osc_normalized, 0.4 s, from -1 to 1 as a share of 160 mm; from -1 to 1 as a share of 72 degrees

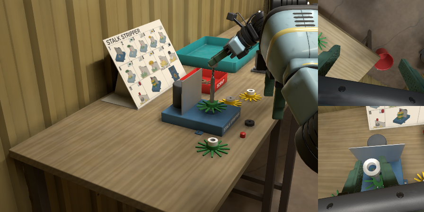R 548 -389 235, 74 -21 -64, -27 -96 1, 30. L 428 57 287, 0 0 -100, 0 100 0, 110. Base. Camera 586 820 629, 11 -90 -42, -99 -12 -2

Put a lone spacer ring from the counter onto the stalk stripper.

[-0.009, 0.004, -0.176, 0.000, 0.000, 0.000, 1.00, 0.000, 0.000, 0.000, 0.000, 0.000, 0.000, -1.00, 0.000, 0.000, 0.000]
